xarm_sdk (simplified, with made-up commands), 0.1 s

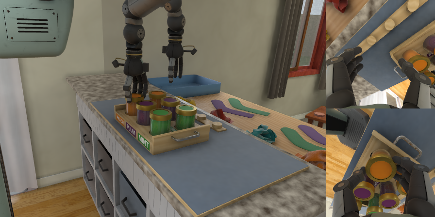R 395 87 120, 1 0 -100, 81 58 1, 65, tips 0 -41 144, 23 35 146, 0 42 146, -23 35 146. L 619 149 164, 0 -1 -100, -72 -70 1, 86, tips 0 53 145, 23 -51 146, 0 -51 147, -23 -51 146. Camera -21 -736 399, 52 78 -34, 84 -54 4
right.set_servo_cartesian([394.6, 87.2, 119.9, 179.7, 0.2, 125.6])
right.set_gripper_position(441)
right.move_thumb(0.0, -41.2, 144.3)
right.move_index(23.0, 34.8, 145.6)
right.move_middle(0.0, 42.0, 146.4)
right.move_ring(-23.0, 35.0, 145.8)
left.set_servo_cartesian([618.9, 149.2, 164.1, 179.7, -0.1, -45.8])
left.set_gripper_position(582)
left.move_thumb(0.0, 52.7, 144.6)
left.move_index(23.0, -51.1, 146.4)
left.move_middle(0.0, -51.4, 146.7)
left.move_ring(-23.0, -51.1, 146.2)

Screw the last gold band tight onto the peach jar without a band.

right.set_servo_cartesian([395.9, 85.8, 112.2, 180.1, 0.6, 118.1])
right.set_gripper_position(342)
right.move_thumb(0.0, -9.2, 135.7)
right.move_index(23.0, 20.7, 143.5)
right.move_middle(0.0, 22.6, 144.6)
right.move_ring(-23.0, 20.6, 143.4)
left.set_servo_cartesian([619.9, 149.4, 163.8, 179.7, -0.1, -45.8])
left.set_gripper_position(585)
left.move_thumb(0.0, 53.5, 144.5)
left.move_index(23.0, -50.7, 146.4)
left.move_middle(0.0, -51.0, 146.7)
left.move_ring(-23.0, -51.4, 146.4)
